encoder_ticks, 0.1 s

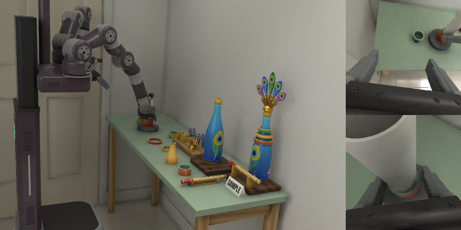R joints -20 62 61 31 121 35 28, 534 97 774, 42 66 -62, 84 -54 0, 71. L joints 58 40 25 135 -53 -58 160, 334 337 925, 73 -11 -67, -14 -99 1, 94. Torso joints 761. Base. Camera -247 -1876 1356, 42 87 -25, 91 -41 7
1823,2758,2741,2403,3429,2441,2367,71,2702,2500,2330,3581,1442,1393,3865,94,761,0,0,2048

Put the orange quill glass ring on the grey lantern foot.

1823,2758,2740,2403,3428,2440,2368,73,2702,2500,2330,3581,1442,1393,3865,94,761,0,0,2048
